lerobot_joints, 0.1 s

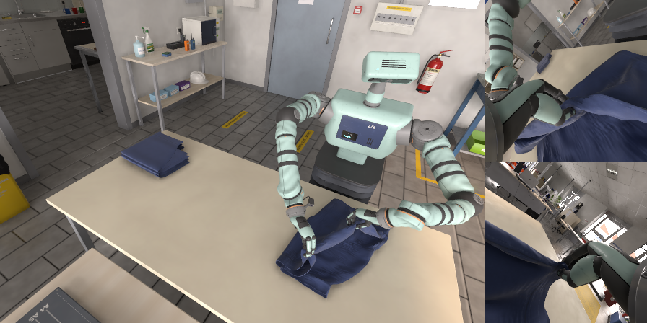R joints 109 31 -125 61 -102 -10 -126, 712 -17 118, 30 28 -91, 67 62 41, 0, tips 14 38 102, 19 49 105, 4 47 104. L joints 64 46 -42 87 131 -91 -29, 513 100 113, -2 -12 -99, 16 98 -12, 0, tips 15 -37 102, 18 -48 105, 5 -48 105. Torso joints 210. Base. Camera 1228 6 811, -71 -38 -60, -50 86 5
{"right_j1.pos": 108.6, "right_j2.pos": 31.5, "right_j3.pos": -125.1, "right_j4.pos": 61.5, "right_j5.pos": -102.3, "right_j6.pos": -9.7, "right_j7.pos": -126.4, "right_grip.pos": 0, "right_thumb_x.pos": 14.4, "right_thumb_y.pos": 37.7, "right_thumb_z.pos": 101.6, "right_index_x.pos": 18.9, "right_index_y.pos": 48.7, "right_index_z.pos": 105.1, "right_middle_x.pos": 4.3, "right_middle_y.pos": 47.3, "right_middle_z.pos": 104.0, "left_j1.pos": 64.1, "left_j2.pos": 46.4, "left_j3.pos": -42.1, "left_j4.pos": 87.2, "left_j5.pos": 131.2, "left_j6.pos": -90.7, "left_j7.pos": -28.9, "left_grip.pos": 0, "left_thumb_x.pos": 14.7, "left_thumb_y.pos": -36.5, "left_thumb_z.pos": 102.1, "left_index_x.pos": 17.7, "left_index_y.pos": -48.4, "left_index_z.pos": 105.2, "left_middle_x.pos": 5.2, "left_middle_y.pos": -47.8, "left_middle_z.pos": 104.7, "t1.pos": 209.7, "forward.pos": 0.0, "left.pos": 0.0, "turn_left.pos": 0.0}

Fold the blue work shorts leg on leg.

{"right_j1.pos": 110.5, "right_j2.pos": 34.5, "right_j3.pos": -126.7, "right_j4.pos": 64.3, "right_j5.pos": -102.9, "right_j6.pos": -10.6, "right_j7.pos": -124.7, "right_grip.pos": 0, "right_thumb_x.pos": 17.8, "right_thumb_y.pos": 65.4, "right_thumb_z.pos": 84.3, "right_index_x.pos": 15.9, "right_index_y.pos": 24.1, "right_index_z.pos": 91.8, "right_middle_x.pos": 3.9, "right_middle_y.pos": 38.3, "right_middle_z.pos": 99.2, "left_j1.pos": 65.7, "left_j2.pos": 45.1, "left_j3.pos": -41.9, "left_j4.pos": 87.7, "left_j5.pos": 130.0, "left_j6.pos": -88.3, "left_j7.pos": -26.0, "left_grip.pos": 0, "left_thumb_x.pos": 18.4, "left_thumb_y.pos": -65.9, "left_thumb_z.pos": 83.6, "left_index_x.pos": 16.1, "left_index_y.pos": -23.5, "left_index_z.pos": 91.9, "left_middle_x.pos": 4.0, "left_middle_y.pos": -36.3, "left_middle_z.pos": 99.1, "t1.pos": 209.6, "forward.pos": 0.0, "left.pos": 0.0, "turn_left.pos": 0.0}
